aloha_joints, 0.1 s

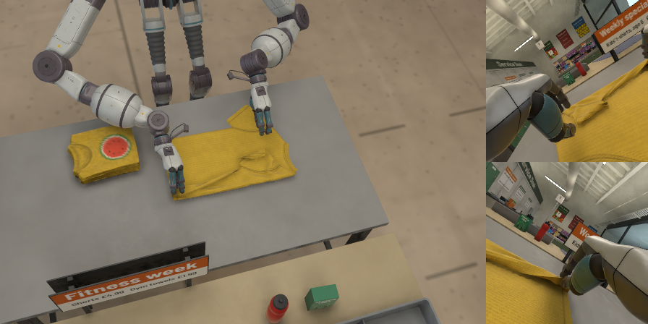R joints 70 45 -70 102 -21 -53 89, 844 -173 46, 64 0 -77, 77 0 64, 0, tips 20 47 153, 31 62 155, 3 60 154. L joints 36 38 -28 128 -6 -64 48, 687 187 95, 50 0 -87, -87 0 -50, 38, tips 22 -29 153, 30 -88 154, 6 -87 154. Torso joints 460. Base. Camera 1715 -312 1795, -46 20 -87, 27 96 7
[0.626, 0.666, -0.489, 2.228, -0.097, -1.115, 0.840, 0.32, 0.022, -0.029, 0.153, 0.030, -0.088, 0.154, 0.006, -0.087, 0.154, 1.223, 0.788, -1.222, 1.785, -0.373, -0.925, 1.545, 0.00, 0.020, 0.047, 0.153, 0.031, 0.062, 0.155, 0.003, 0.060, 0.154, 0.460, 0.000, 0.000, 0.000]

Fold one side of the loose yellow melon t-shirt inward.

[0.626, 0.666, -0.489, 2.228, -0.098, -1.115, 0.840, 0.32, 0.021, -0.028, 0.153, 0.030, -0.087, 0.154, 0.006, -0.087, 0.154, 1.225, 0.793, -1.223, 1.793, -0.336, -0.928, 1.533, 0.00, 0.026, 0.082, 0.137, 0.028, 0.038, 0.143, 0.007, 0.050, 0.148, 0.460, 0.000, 0.000, 0.000]
